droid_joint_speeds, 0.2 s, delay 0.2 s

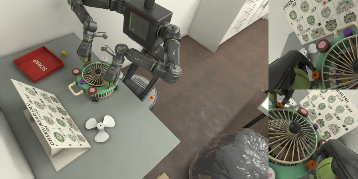R joints 99 41 -99 116 64 -63 59, 475 -81 134, -1 -1 -100, 91 41 -1, 9, tips 17 30 124, 15 64 125, 7 44 70, -9 40 62, -21 39 55. L joints 84 40 -80 114 51 -95 86, 503 146 137, 0 -1 -100, -96 -29 0, 9, tips 13 -30 124, 16 -64 126, 6 -44 70, -10 -40 62, -21 -39 56. Torso joints 361. Base. Camera 955 625 962, -51 -34 -79, -67 74 12

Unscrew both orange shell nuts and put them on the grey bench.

[0.02, -0.47, 0.01, 0.03, -0.34, -1.15, 1.86, 0.86, 0.000, -0.005, 0.000, 0.000, 0.006, 0.000, 0.000, 0.000, 0.000, 0.000, 0.000, 0.000, 0.000, 0.000, 0.000, -0.01, 0.51, 0.01, 0.08, 0.36, 1.23, -1.66, 0.84, 0.001, 0.007, 0.000, -0.001, -0.010, 0.000, 0.000, 0.000, 0.000, 0.000, 0.000, 0.000, 0.000, 0.000, 0.000, -0.002, 0.000, 0.000, 0.00]
